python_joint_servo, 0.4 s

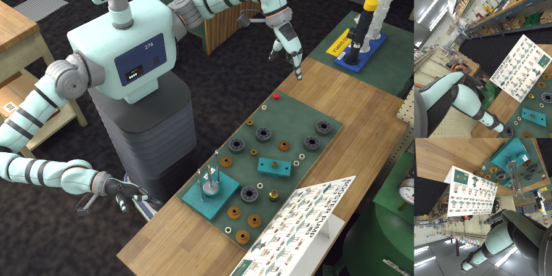R joints 14 76 -10 122 64 -13 -107, 525 -294 346, 95 6 30, 12 84 -54, 60, tips 13 -11 103, 13 88 104, 5 37 62. L joints 113 66 -69 90 122 -107 84, 528 189 503, 0 0 -100, -100 0 0, 60, tips 13 11 103, 13 -88 104, 5 -37 62. Torso joints 300. Base. Camera 949 -385 1144, -48 35 -80, 64 76 -5
right.servo_j([0.243, 1.335, -0.175, 2.122, 1.118, -0.233, -1.867])
right.gripper.move(0.060)
right.move_thumb(0.013, -0.011, 0.103)
right.move_index(0.013, 0.088, 0.104)
right.move_middle(0.005, 0.037, 0.062)
left.servo_j([1.978, 1.151, -1.201, 1.565, 2.123, -1.868, 1.466])
left.gripper.move(0.060)
left.move_thumb(0.013, 0.011, 0.103)
left.move_index(0.013, -0.088, 0.104)
left.move_middle(0.005, -0.037, 0.062)
torso.move(0.300)
base.move(0.000, 0.000, 0.000)

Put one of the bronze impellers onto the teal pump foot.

right.servo_j([-0.081, 1.368, 0.056, 2.120, 1.603, -0.606, -1.391])
right.move_thumb(0.013, -0.010, 0.103)
right.move_index(0.014, 0.089, 0.104)
right.move_middle(0.005, 0.036, 0.062)
left.servo_j([1.976, 1.149, -1.202, 1.564, 2.121, -1.866, 1.465])
left.move_thumb(0.013, 0.010, 0.103)
left.move_index(0.014, -0.089, 0.104)
left.move_middle(0.005, -0.037, 0.063)
